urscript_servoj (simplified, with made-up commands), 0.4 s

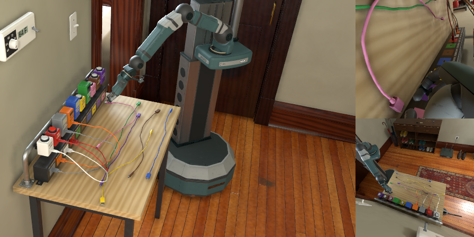R joints 84 56 81 -2 -57, 114 -716 31, -47 -39 -79, 74 -66 -11, 8, tips 18 31 106, 19 64 108, 7 43 65. Torso joints 629. Base. Camera 1899 -1476 1216, -69 47 -55, 49 86 11
servoj([1.4679, 0.9781, 1.4054, -0.0347, -0.9987])
rq_move(234)
set_thumb([0.018, 0.031, 0.106])
set_index([0.019, 0.064, 0.108])
set_middle([0.007, 0.043, 0.065])
set_torso([0.629])
set_base([0.000, 0.000, 0.0000])

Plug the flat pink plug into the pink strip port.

servoj([1.4649, 0.9726, 1.4166, -0.0401, -1.0026])
rq_move(232)
set_thumb([0.018, 0.030, 0.107])
set_index([0.018, 0.064, 0.108])
set_middle([0.007, 0.043, 0.074])
